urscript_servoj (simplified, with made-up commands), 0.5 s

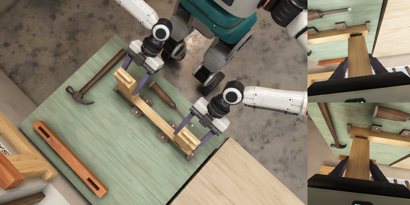R joints 97 12 -114 112 -137 80 -67, 514 -12 193, 71 0 -71, 0 100 0, 75. L joints 102 69 -123 129 -149 56 -96, 512 289 193, 70 0 -71, 0 100 0, 75. Torso joints 381. Base. Camera 642 248 1144, -15 -14 -98, -70 72 0
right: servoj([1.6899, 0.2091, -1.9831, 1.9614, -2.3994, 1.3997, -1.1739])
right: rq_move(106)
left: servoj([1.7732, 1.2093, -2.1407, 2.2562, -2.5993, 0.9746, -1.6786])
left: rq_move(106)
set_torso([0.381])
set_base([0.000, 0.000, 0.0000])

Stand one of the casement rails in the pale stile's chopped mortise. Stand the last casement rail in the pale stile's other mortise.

right: servoj([1.6686, 0.2044, -2.0020, 1.9470, -2.4273, 1.3897, -1.1620])
right: rq_move(126)
left: servoj([1.7332, 1.1942, -2.1445, 2.2451, -2.6552, 0.9729, -1.6412])
left: rq_move(126)
set_base([0.000, 0.000, 0.0001])
